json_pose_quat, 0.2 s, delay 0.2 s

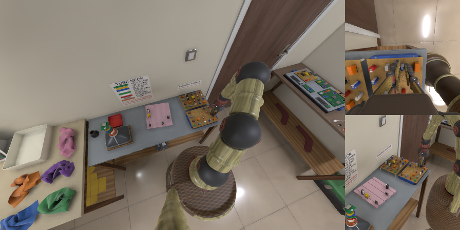R 474 -322 53, 0 0 -100, -99 -10 0, 13. Camera 38 174 1002, 47 -11 -87, -22 -97 0
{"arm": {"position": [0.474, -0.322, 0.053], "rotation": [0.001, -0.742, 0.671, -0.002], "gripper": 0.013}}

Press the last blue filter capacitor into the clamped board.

{"arm": {"position": [0.472, -0.320, 0.041], "rotation": [0.002, -0.742, 0.670, 0.001], "gripper": 0.000}}
